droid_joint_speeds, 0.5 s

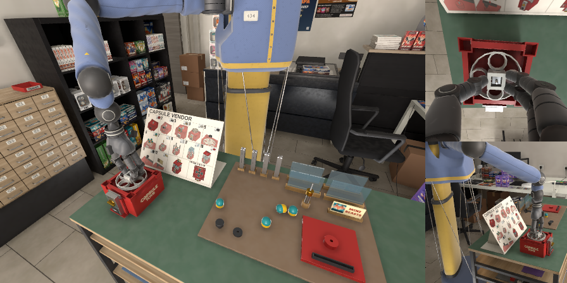R joints 90 65 -120 96 -60 -2 56, 678 -566 134, 1 2 -100, 44 90 2, 32, tips 0 -27 176, 15 27 178, -15 27 178. Torso joints 921. Base. Camera 1244 -208 650, -84 -4 -55, -3 100 -2

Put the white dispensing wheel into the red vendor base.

[-0.03, -0.01, 0.00, -0.02, 0.03, 0.00, -0.01, 0.83, 0.000, -0.038, 0.013, 0.000, 0.030, 0.009, 0.000, 0.030, 0.009, 0.000, 0.000, 0.000, 0.000]
